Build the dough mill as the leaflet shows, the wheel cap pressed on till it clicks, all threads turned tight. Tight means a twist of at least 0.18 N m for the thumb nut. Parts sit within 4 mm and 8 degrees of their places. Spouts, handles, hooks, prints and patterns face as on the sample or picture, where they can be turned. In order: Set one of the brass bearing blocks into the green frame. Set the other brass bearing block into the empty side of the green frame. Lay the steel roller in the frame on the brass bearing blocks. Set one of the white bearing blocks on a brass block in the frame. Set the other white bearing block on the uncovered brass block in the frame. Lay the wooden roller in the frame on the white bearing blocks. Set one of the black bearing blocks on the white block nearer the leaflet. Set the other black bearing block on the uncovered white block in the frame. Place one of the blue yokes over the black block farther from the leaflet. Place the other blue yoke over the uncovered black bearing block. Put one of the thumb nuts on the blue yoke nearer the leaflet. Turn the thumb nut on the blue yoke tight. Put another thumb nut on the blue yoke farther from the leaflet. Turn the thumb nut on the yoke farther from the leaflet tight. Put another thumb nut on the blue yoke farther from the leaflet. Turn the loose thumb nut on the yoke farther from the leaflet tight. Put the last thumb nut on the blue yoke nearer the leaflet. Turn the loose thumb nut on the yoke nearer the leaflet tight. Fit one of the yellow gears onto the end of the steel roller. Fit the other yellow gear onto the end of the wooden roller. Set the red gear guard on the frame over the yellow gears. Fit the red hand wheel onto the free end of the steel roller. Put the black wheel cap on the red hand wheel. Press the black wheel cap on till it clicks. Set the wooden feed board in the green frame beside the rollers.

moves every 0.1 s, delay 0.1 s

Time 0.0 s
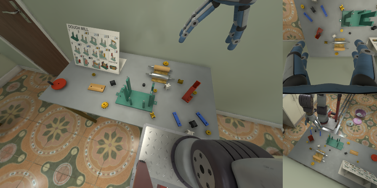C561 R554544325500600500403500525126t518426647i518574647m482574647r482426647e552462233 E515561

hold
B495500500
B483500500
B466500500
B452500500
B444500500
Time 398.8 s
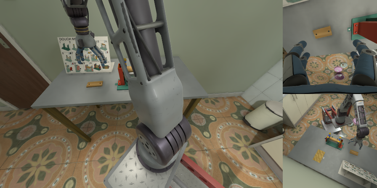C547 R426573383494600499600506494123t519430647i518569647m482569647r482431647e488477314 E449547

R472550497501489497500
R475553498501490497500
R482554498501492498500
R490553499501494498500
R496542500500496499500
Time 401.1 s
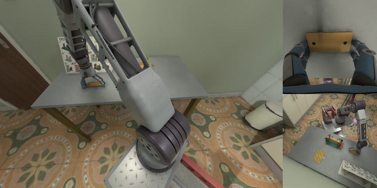C547 R414616382500600500599500514113t519436647i518566647m482569647r482431647e466495330 E449547

Ri500494500
Rt499505499i500493500
Rt499505499i500491501
Rt499507499i500491501
Rt499510500
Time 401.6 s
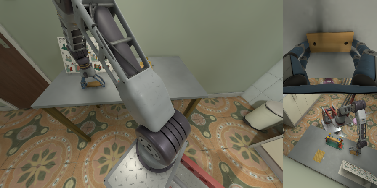C547 R414616382500600500599500514109t518439645i518564646m482569647r482431647e466495329 E449547

Rt500515501
hold
hold
R500490500
R501478499
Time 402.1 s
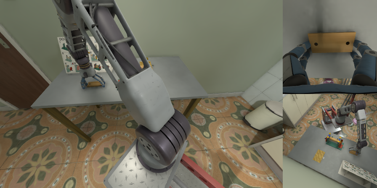C547 R414616382500600500599500514108t518444645i518568645m482569647r482431647e466495329 E449547

R508462497501500500500
R517453494
R524447492501501500500
R527449491
R528449490501501500500
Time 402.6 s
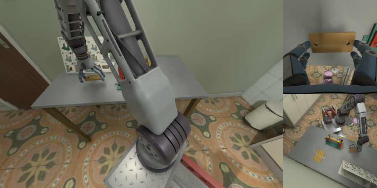C547 R420597380500600501599500513108t518444645i518568644m482569647r482431647e476485321 E449547

R530450489
R533453488501501500500
R538458486
R543463485501501499500
R547471483501501499500
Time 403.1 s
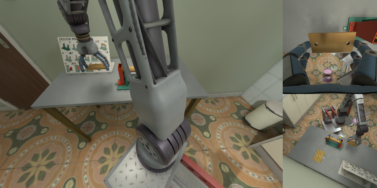C547 R436573374499600503599501512108t518444645i518568644m482569647r482431647e493473306 E449547

R551482482501502500500
R554492481
R555500481
R554507480501501499500
R554513481
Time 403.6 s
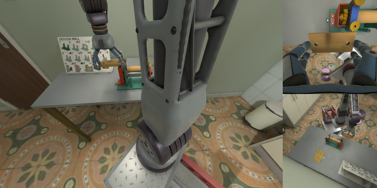C547 R462565364499600504600501510108t518444645i518568644m482569647r482431647e510467289 E449547

R553519482501501499500
R550525485
R546530490501501499500
R536533508
R524534525501501500500
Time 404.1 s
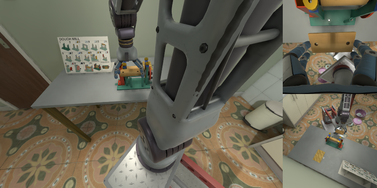C547 R488576356499600506600500508108t518444645i518568644m482569647r482431647e518466277 E449547

R511529536
R503521534
R498514527
R498509516
R499504507
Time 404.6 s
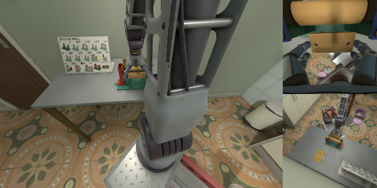C547 R494589370499600506600501507108t518444646i518568644m482569647r482431647e513468295 E449547

hold
R500499500
hold
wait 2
R498500500
R496501500
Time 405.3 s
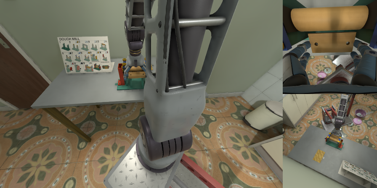C547 R494589372499600507600500507108t518444646i518568644m482569647r482431647e513468297 E449547

R496501500
hold
hold
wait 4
R500502500
R500503500
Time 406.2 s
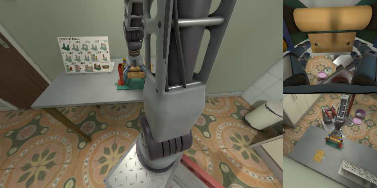C547 R493590372499600507600500507108t518444646i518568644m482569647r482431647e512468297 E449547

R500504500
R500504500
hold
R500502500
hold
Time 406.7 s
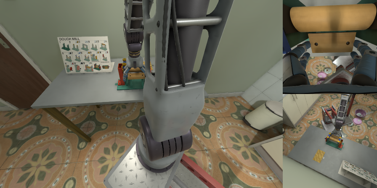C547 R493591372499600507600500507108t518444646i518568644m482569647r482431647e512468299 E449547

hold
hold
R500502500
R500504500
R500504500
hold
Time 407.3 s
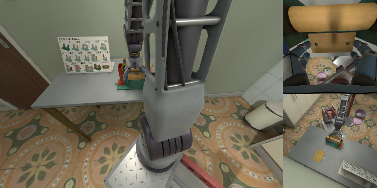C547 R493593372499600507600500507108t518444646i518568644m482569647r482431647e512469299 E449547

hold
Rt500495501i500502500
Rt500499502i500504500
Rt500503503i500503501
Rt500498501i500502501
Rt500491499i500499500
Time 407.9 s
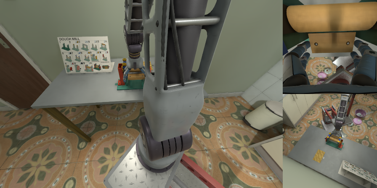C547 R493593372499600507600500507112t518443648i518571645m482569647r482431647e512469300 E449547

Rt500489498i500498500
Rt500490499i500499501
Rt500495500
hold
Rt501500500
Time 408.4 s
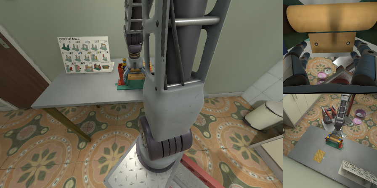C547 R493593372499600507600500507125t518430647i518571646m482569647r482431647e512469300 E449547

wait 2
R501496496t500497500i500502501m500504500r500496500
R501491491t500496500i500503501m500505500r500495500
R501485486
R501480484
R501468484
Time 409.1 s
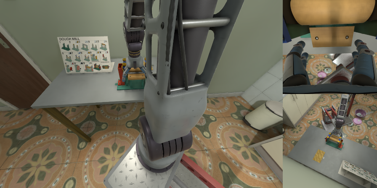C547 R493589368499600507600500507126t519426647i518574647m482574647r482426647e513468295 E449547

R501457487
R501449493
R500448498
R500449500
R500452500
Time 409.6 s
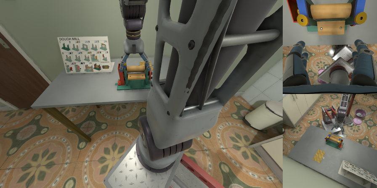C547 R493566364499600507600500507126t519426647i518574647m482574647r482426647e518466278 E449547

R500463500
R500476500
R500489500
R500496500
hold
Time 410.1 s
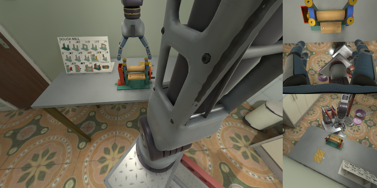C547 R493552364499600507600500507126t519426647i518574647m482574647r482426647e519466272 E449547

hold
hold
hold
hold
hold
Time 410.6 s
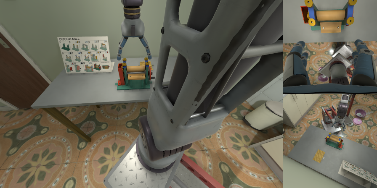C547 R493552364499600507600500507126t519426647i518574647m482574647r482426647e519466272 E449547

hold
hold
hold
hold
hold
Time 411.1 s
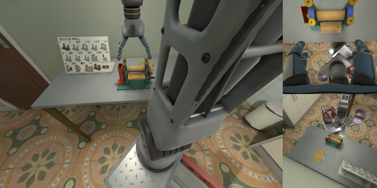C547 R493552364499600507600500507126t519426647i518574647m482574647r482426647e519466272 E449547

done
